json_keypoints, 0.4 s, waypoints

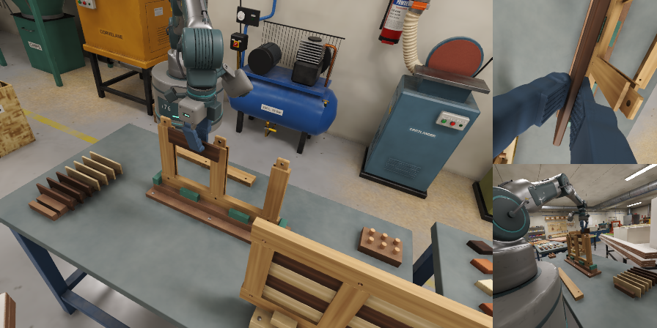R 614 417 1105, -6 -5 -100, -100 4 6, 7. Base. Camera 1137 716 1535, -74 -24 -63, -39 92 10
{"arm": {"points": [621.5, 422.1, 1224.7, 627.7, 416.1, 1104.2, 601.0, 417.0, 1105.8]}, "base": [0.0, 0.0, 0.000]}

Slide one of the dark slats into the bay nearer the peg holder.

{"arm": {"points": [542.1, 533.3, 1256.9, 550.5, 532.4, 1136.8, 530.3, 533.1, 1137.0]}, "base": [0.2, -0.3, 0.000]}
